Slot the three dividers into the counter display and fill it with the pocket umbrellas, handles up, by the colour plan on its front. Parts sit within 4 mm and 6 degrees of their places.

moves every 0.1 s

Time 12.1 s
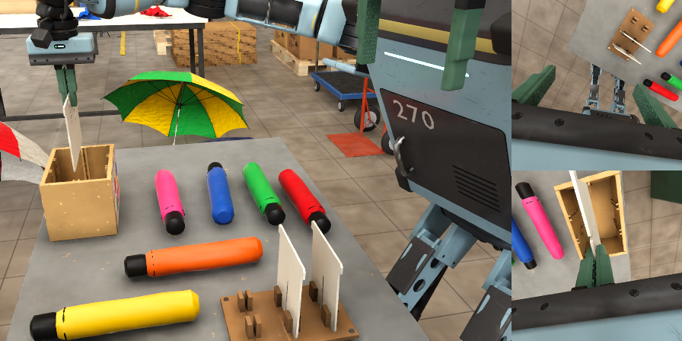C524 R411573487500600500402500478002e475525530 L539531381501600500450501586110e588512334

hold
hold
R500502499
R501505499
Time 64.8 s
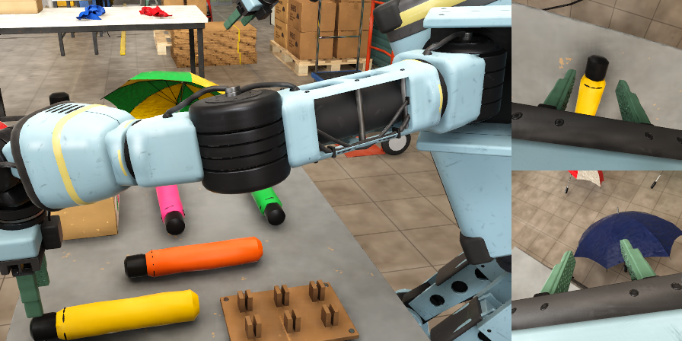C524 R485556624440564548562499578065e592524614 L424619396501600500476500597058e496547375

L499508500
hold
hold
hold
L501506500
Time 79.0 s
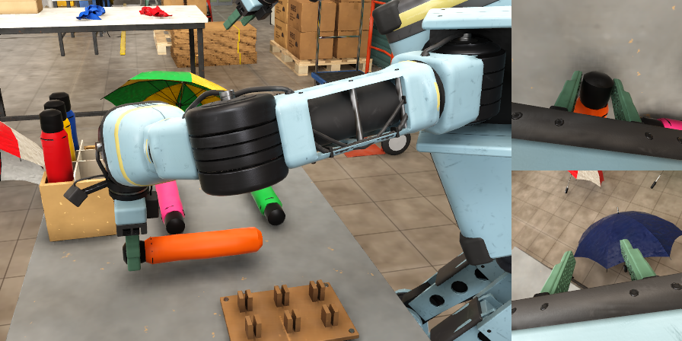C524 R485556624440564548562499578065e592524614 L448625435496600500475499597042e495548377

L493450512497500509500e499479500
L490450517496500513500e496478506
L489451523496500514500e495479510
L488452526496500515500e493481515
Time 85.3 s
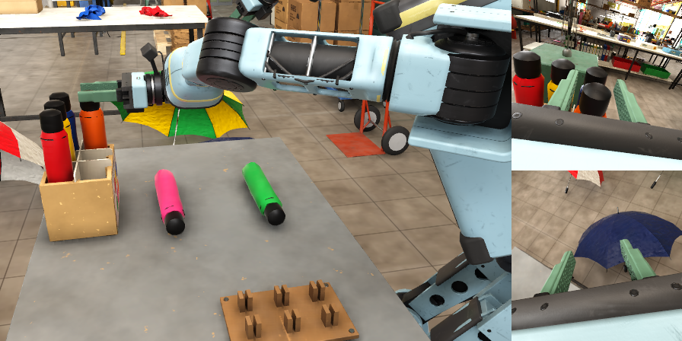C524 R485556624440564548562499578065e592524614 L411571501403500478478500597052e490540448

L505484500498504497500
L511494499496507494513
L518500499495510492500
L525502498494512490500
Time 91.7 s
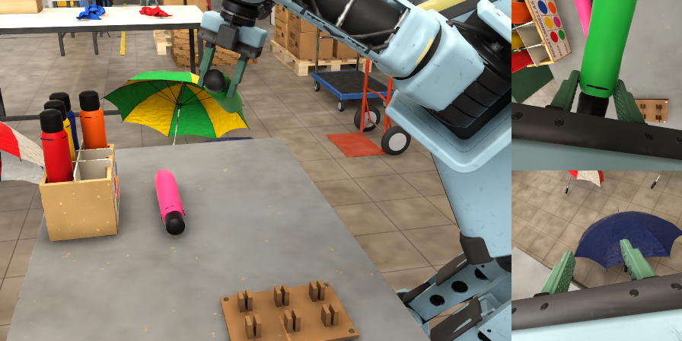C524 R485556624440564548562499578065e592524614 L480563481469595495592529473048e496500407

L472456495488510508500e505491507
L471466495488511509500e506489508
L471478495488511509500e505491509
L471490495487511509500e502495509
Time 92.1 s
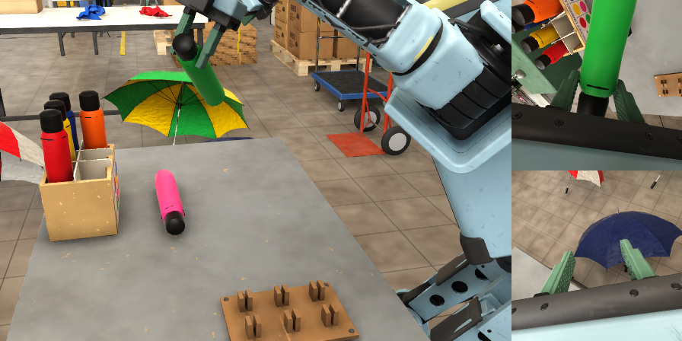C524 R485556624440564548562499578065e592524614 L467550479455588483582532452048e498496411

L470496495487511509500e500499509
L470498495488511509500e500500507
L471498496488511508500e500500506
L472497496487511508500
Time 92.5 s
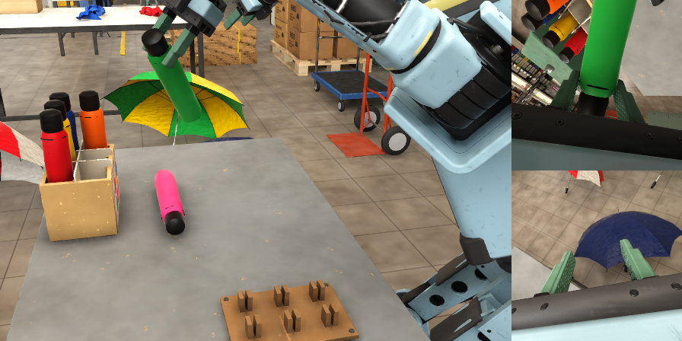C524 R485556624440564548562499578065e592524614 L454549477441577476568530433048e499496414

L472498496487511509500
L471498497488511509500e494509501
L471497497488512508500e493511500
L472497496487511508500
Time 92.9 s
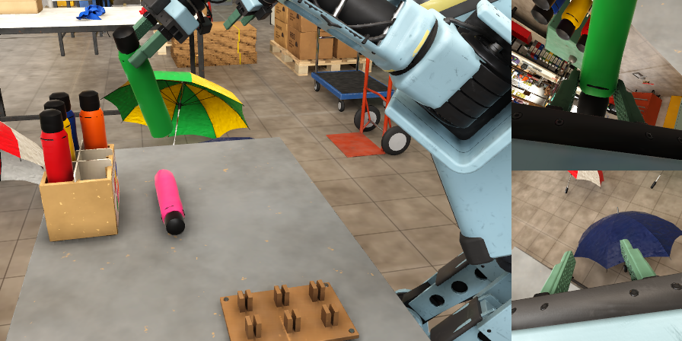C524 R485556624440564548562499578065e592524614 L441549475428564473551523417048e497499416

L472497496487511508500
L472496497487512508500e494510497
L472497497487511508500e493513495
L475498497488511509500e494511496
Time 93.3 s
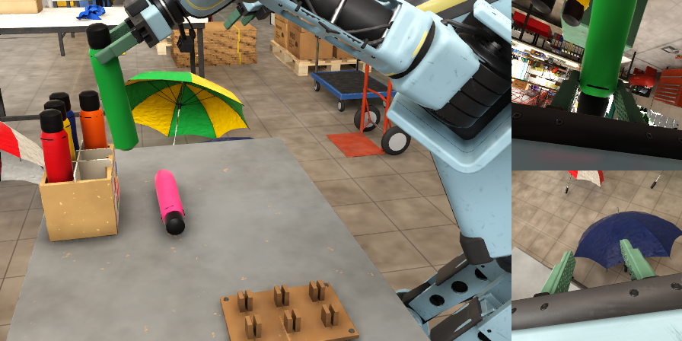C524 R485556624440564548562499578065e592524614 L429548474416549474534510407048e494502415

L479498498488511508500e494512493
L485497499490509506500e496509494
L491498499493506504500
hold
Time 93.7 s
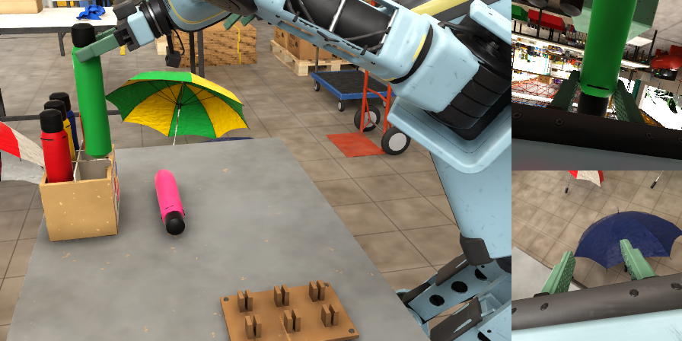C524 R485556624440564548562499578065e592524614 L423547473410538479522500403048e493506413

hold
hold
L500500500
hold
L497501501
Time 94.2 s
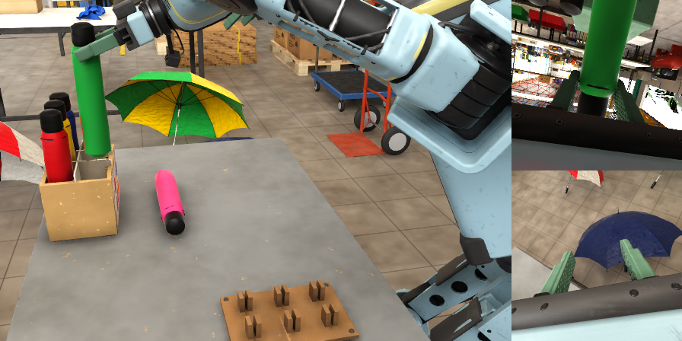C524 R485556624440564548562499578065e592524614 L423547473410539479522500403048e493506413

L495502501
L492505500500500501500
L491507500
L493510501
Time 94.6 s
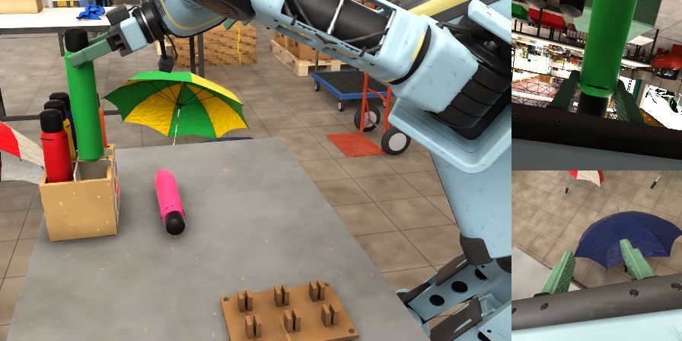C524 R485556624440564548562499578065e592524614 L419550474410538479523500403048e492508414

L496512501
L498515501
L499519501
L500524500
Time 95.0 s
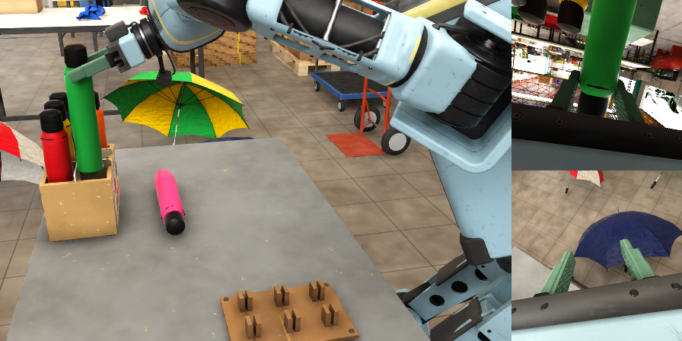C524 R485556624440564548562499578065e592524614 L418557474410538479523500403048e490512415

L501528500
L501534500e495514506
L500537500
L500536500
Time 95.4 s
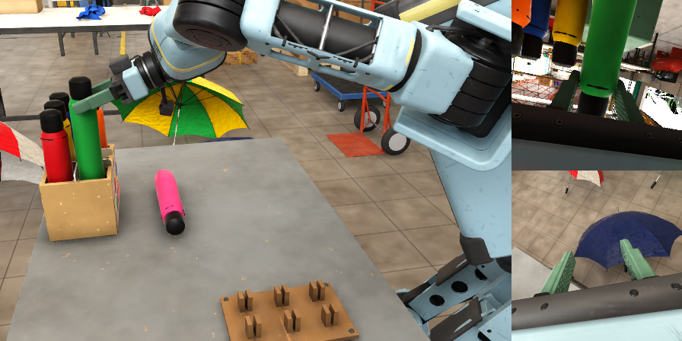C524 R485556624440564548562499578065e592524614 L418573474410538479522500403048e488518417

L500534500
L500527500
Re500500500 L501520500e496520499
L501512500
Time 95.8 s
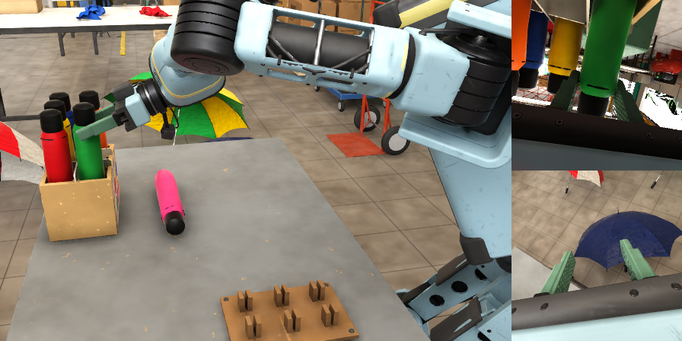C524 R485556624440564548562499578065e592524614 L419584474410538479523500403048e486527419

L500508499500500500510
L500503500
hold
L500501500
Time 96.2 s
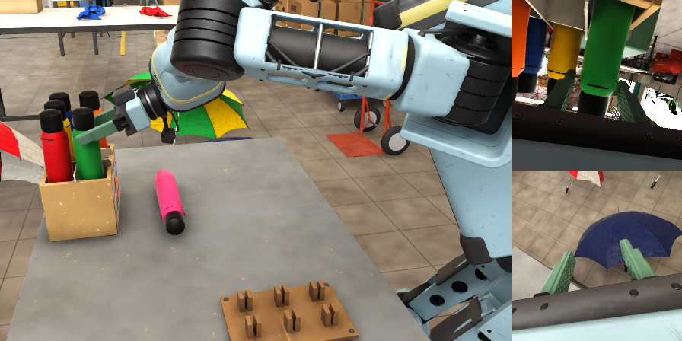C524 R485556624440564548562499578065e592524614 L419585474410538479523500403058e486529419

hold
hold
hold
hold
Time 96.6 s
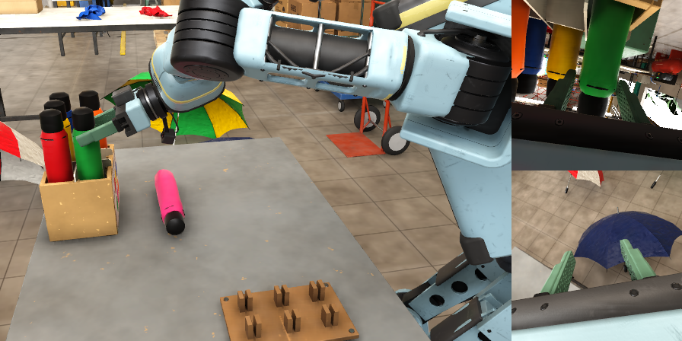C524 R485556624440564548562499578065e592524614 L418585474410538479522500403058e486529419

L500493500
L500485500
L501472500
L501464500
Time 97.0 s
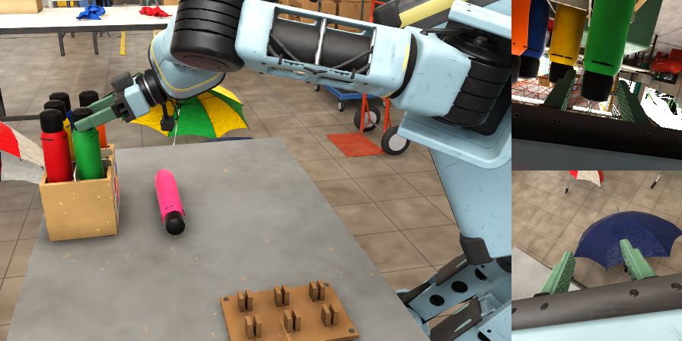C524 R485556624440564548562499578065e592524614 L419576474410538479522500403058e486526417

L501466499501499499500
L502476499502497498500
L504488499505494497500
L507497498508490496500
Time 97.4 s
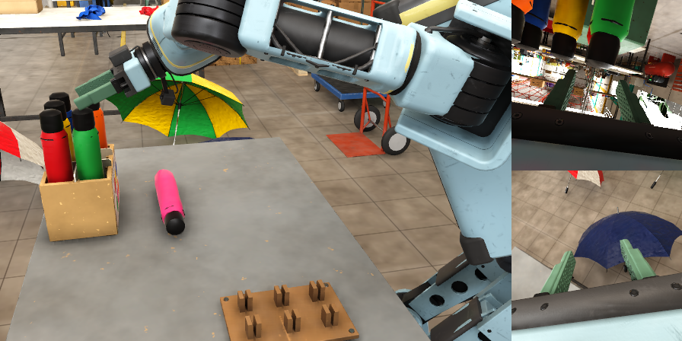C524 R485556624440564548562499578065e592524614 L420567473413542476529505404058e487520415

L510501497509488494500
L512502497510487494500e500500505
L514502497511486494500e500500505
L515502497511487493500e500500502
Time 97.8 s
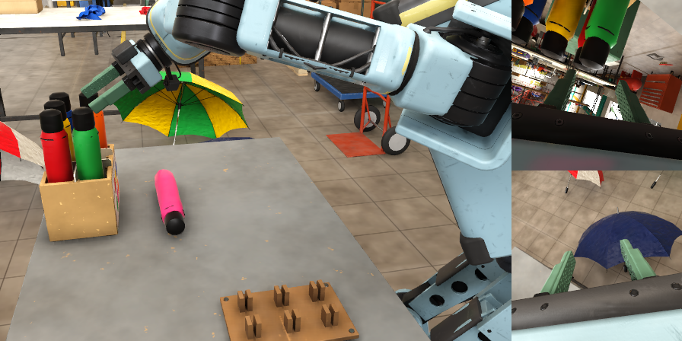C524 R485556624440564548562499578065e592524614 L426568472423555467548516414058e487521417

L515503497511487493500e500500501
L514502497510486494500
L515503498510486493500
L515503498511487493500
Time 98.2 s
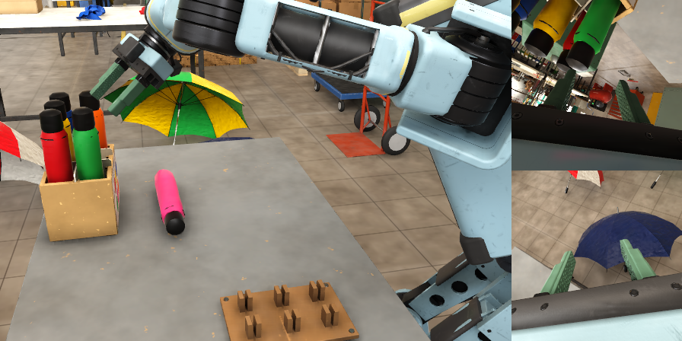C524 R485556624440564548562499578065e592524614 L432569471437568462567523429058e487521418

L515502497511487493500
L515504498510487493500
L515509499510486494500
L515515499511486494500
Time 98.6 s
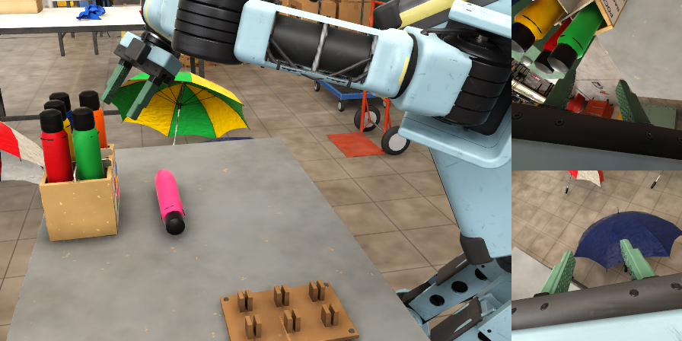C524 R485556624440564548562499578065e592524614 L439572470452579462582525448058e487523417

L515522498511487493500
L515527498511487493500
L515530499511487493500
L515530500511487494500e498515492
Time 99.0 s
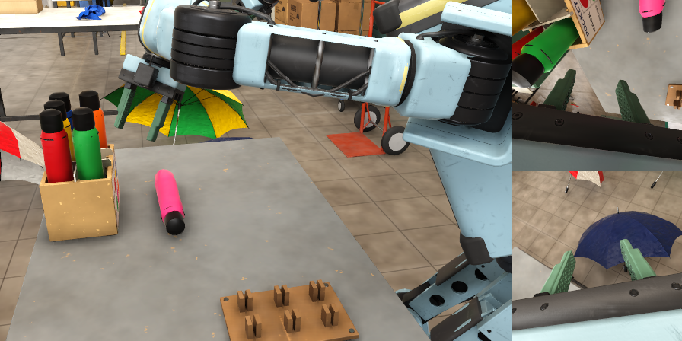C524 R485556624440564548562499578065e592524614 L446584469468589469593523470058e485531413

L515530500510486494500
L515530500510487493500
L514530500511487493500
L514530500511487493500
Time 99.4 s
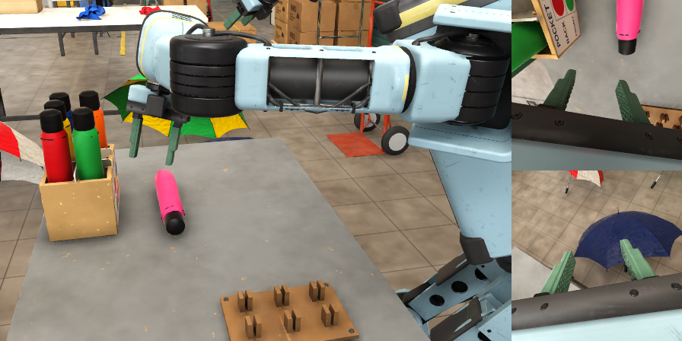C524 R485556624440564548562499578065e592524614 L452597470482596478598517494058e485538409

L514530500511487494500
L515529501511487494500
L514529500511487493500e503516485
L512529500511487493500
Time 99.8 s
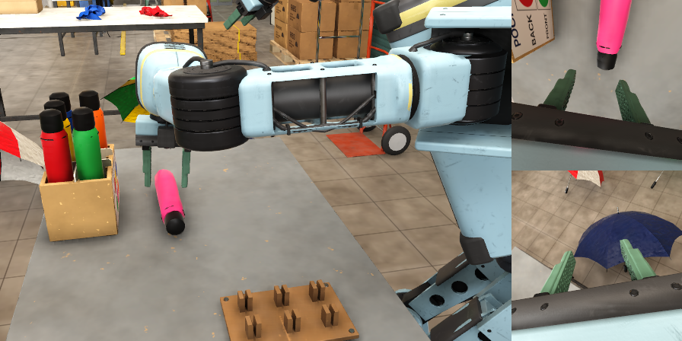C524 R485556624440564548562499578065e592524614 L459610470495600492599506516058e486547402

L509528501509489495500
L506525501506492496500
L503518501504496498500
L501511500
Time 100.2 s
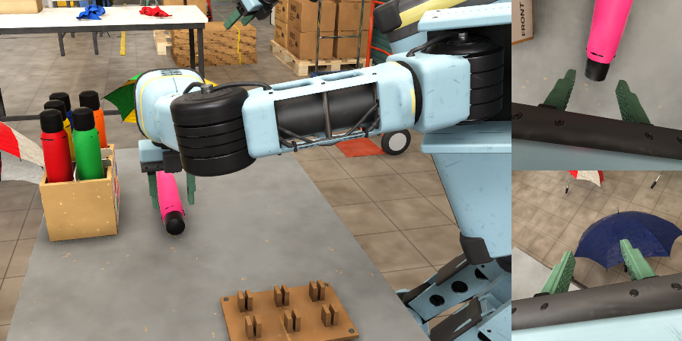C524 R485556624440564548562499578065e592524614 L461620470500600500597500526058e488553399

L500505500
hold
hold
L500506500
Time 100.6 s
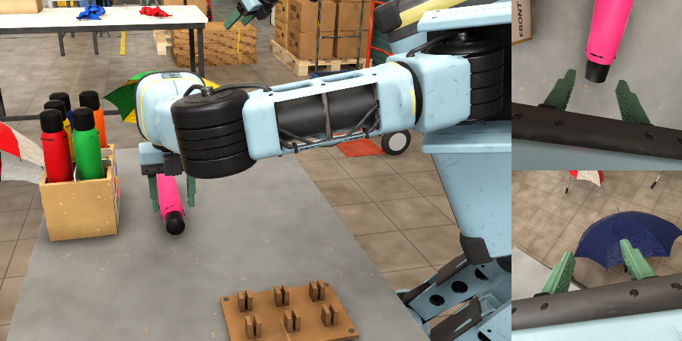C524 R485556624440564548562499578065e592524614 L461621470500600500597500526058e488554398

L500513500499500499500
L500523500
L500529501
L500525501e501509504
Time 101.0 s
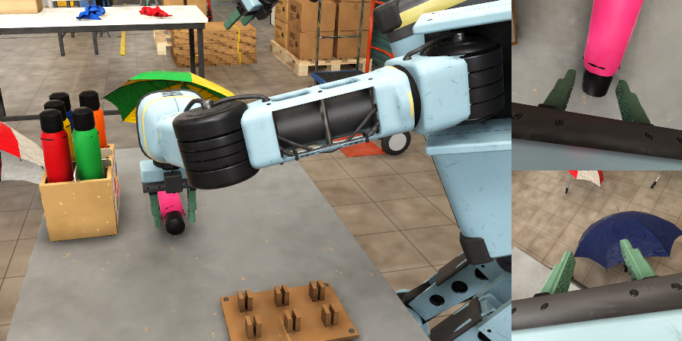C524 R485556624440564548562499578065e592524614 L461631470501600499597499526058e488558400

L499516500500500501460
L500508500500500500460
L501503500500500500460
L500500500
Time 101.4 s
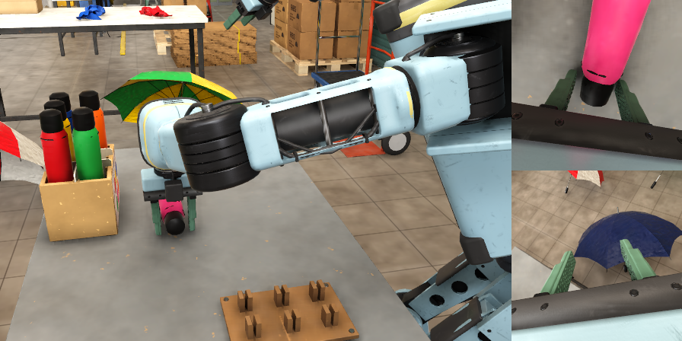C524 R485556624440564548562499578065e592524614 L461634470501600499597499526048e488560401

L500500500500500500460
L500500500500500500460
L500500500500500500490
L500500500500500500490
L500500500500500500490
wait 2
L500493500
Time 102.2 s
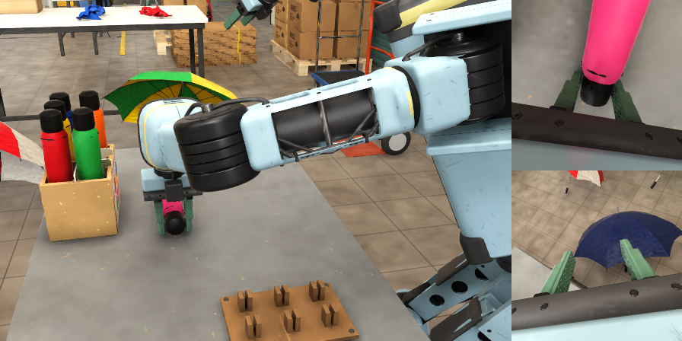C524 R485556624440564548562499578065e592524614 L461634470501600499597499526042e488560401

L500484500
L499469501499501501500
L499457499497504503500
L499449499493507505500e496471501
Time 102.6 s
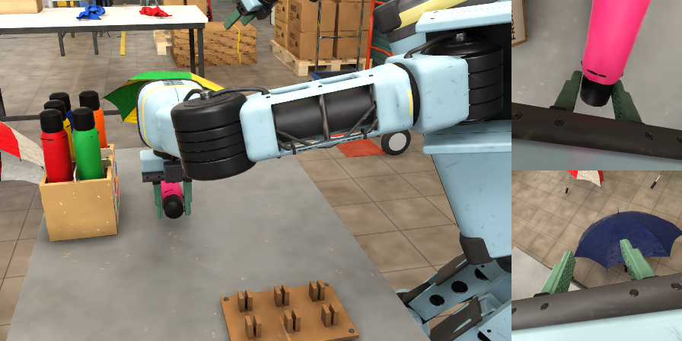C524 R485556624440564548562499578065e592524614 L461622470499600496597502523042e487554401

L498447498490509506500e495468508
L498446498488510507500e496468511
L498445498488511508500e498469511
L498444498488511508500e499469513
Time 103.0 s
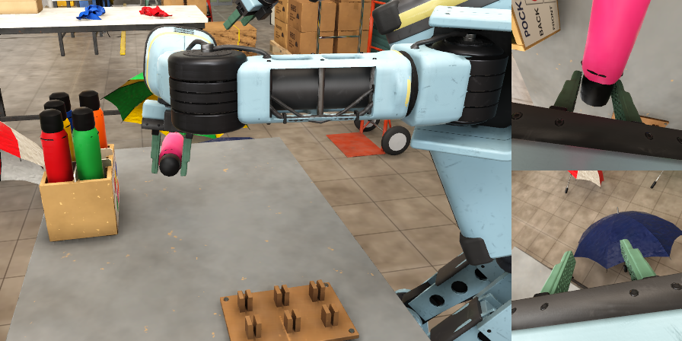C524 R485556624440564548562499578065e592524614 L460599469486597479599515506042e485540405

L498445498488511508500e501462514
Re500501500 L498446498488511508500e505450513
L497444499488511508500e511441513
L497444498488511508500e516441514
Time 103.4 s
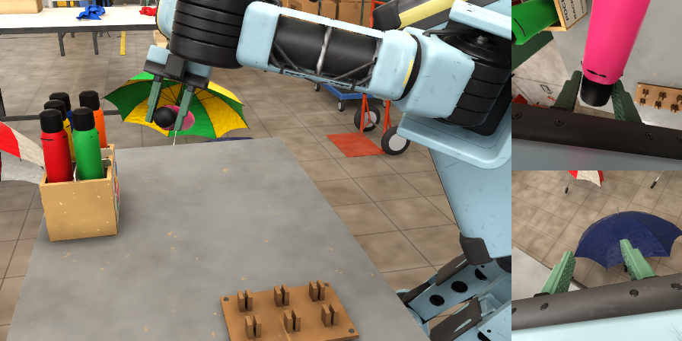C524 R485556624440564548562499578065e592524614 L459575468471589465595526485042e488520411

L497444498488511508500e518449512
L498447498488511508500e516462509
L497449499488510508500e514471508
L497460499488510508500e512478507
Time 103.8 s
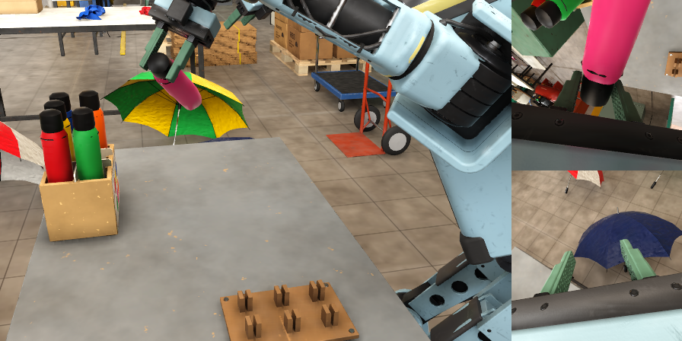C524 R485555624440564548562499578065e592524614 L457551467454576455588532464042e495501416

L497471500488511508500
L498483500488511508500
L498492499488511508500
L497497500488511508500
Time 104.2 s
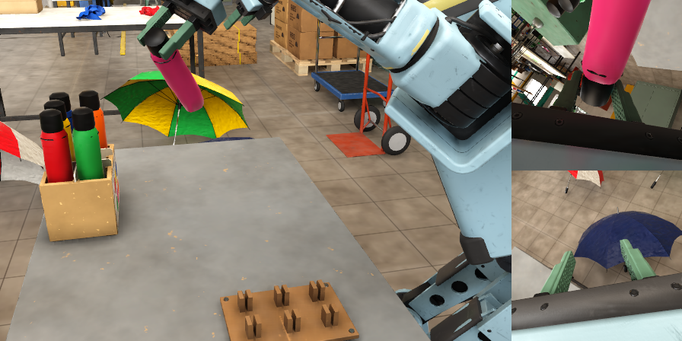C524 R485556624440564548562499578065e592524614 L456543466437560451576533443042e498496418

L496497501488511508500
L494497504488511507500
L489497507488511507500
L480496511488511508500
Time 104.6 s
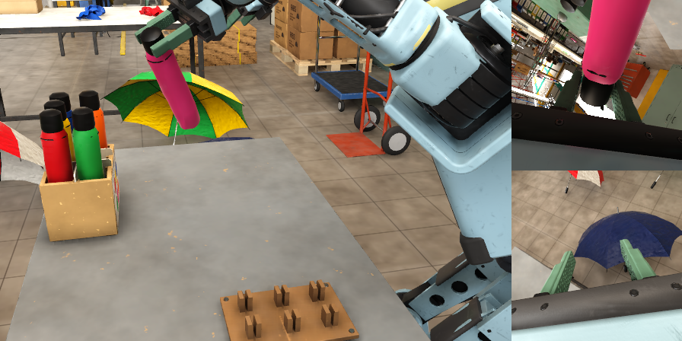C524 R485556624440564548562499578065e592524614 L453542468423543453561528426042e499495420

L471496516488511508500
L464497521488511507500
L461497524487512507500
L459497525487512508500
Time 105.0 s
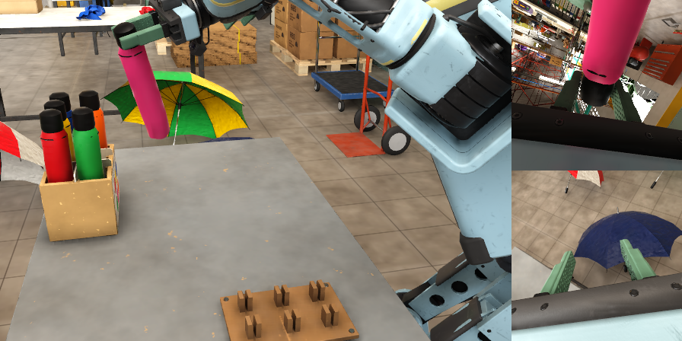C524 R485556624440564548562499578065e592524614 L438541476412524460545518412042e498498428

L460496524488512508500e491519514
L464496522488512508500e489522508
L469497519488511507500e491519504
L478498514491509506500e492516501
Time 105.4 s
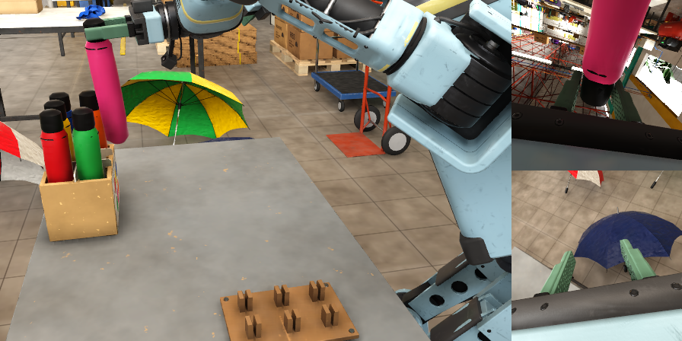C524 R485556624440564548562499578065e592524614 L422539486404507473528505404042e494506433

L488498508494506504500e495510499
L495499503e498504499
L498499501e499502500
L500499500500500500500
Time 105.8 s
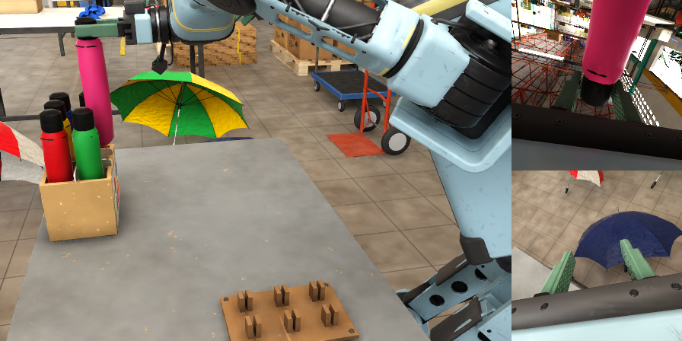C524 R485556624440564548562499578065e592524614 L418539489403502478522501403042e493508432

L500500500
L500500500
L498500499500500501500
L495502499e496508497
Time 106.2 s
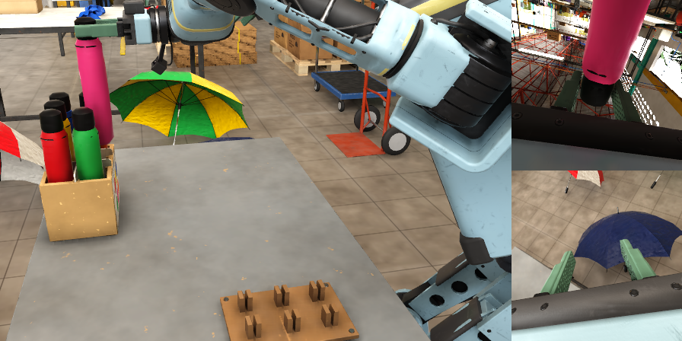C524 R485556624440564548562499578065e592524614 L418539488403502478522500403042e493509432

L492505498499500501500e494513496
L491508497e495512497
L493510497
L496512498500500501500
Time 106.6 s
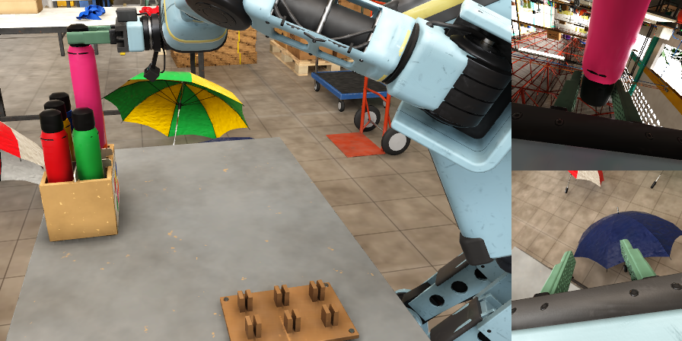C524 R485556624440564548562499578065e592524614 L415542487403501478522500403042e491514431

L498515499
L499519500
L500524500
L500528500
